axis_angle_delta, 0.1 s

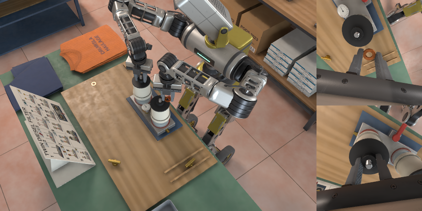R 338 -172 208, 0 0 -100, -53 85 0, 30. L 355 28 273, 0 1 -100, -64 77 0, 26. Base. Camera 849 550 1262, -37 -43 -82, -74 67 -2

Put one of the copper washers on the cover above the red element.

right position: 0.0 0.0 -0.1; gripper: 2.2
left position: 0.4 -3.0 -0.6; rotation: -0.05 -0.04 -1.00 5.5; gripper: 2.1
base: 0.0 0.0 0.0
